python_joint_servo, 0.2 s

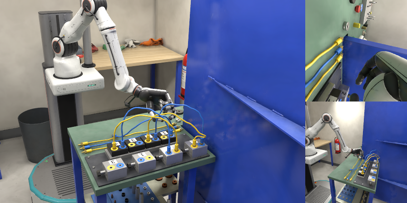R joints -27 41 118 -2 -55 -51, 678 342 95, 89 0 -46, 0 100 1, 12, tips 24 43 155, 25 91 157, 9 62 106, -14 58 94, -31 55 84. Torso joints 590. Base. Camera 1834 -303 787, -82 40 -41, 43 90 2
arm.servo_j([-0.477, 0.707, 2.051, -0.037, -0.965, -0.889])
arm.gripper.move(0.012)
arm.move_thumb(0.024, 0.043, 0.155)
arm.move_index(0.025, 0.091, 0.157)
arm.move_middle(0.009, 0.062, 0.106)
arm.move_ring(-0.014, 0.058, 0.094)
arm.move_little(-0.031, 0.055, 0.084)
torso.move(0.590)
base.move(0.000, 0.000, 0.000)

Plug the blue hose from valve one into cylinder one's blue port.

arm.servo_j([-0.478, 0.628, 2.161, -0.063, -1.013, -0.828])
arm.move_little(-0.030, 0.055, 0.084)
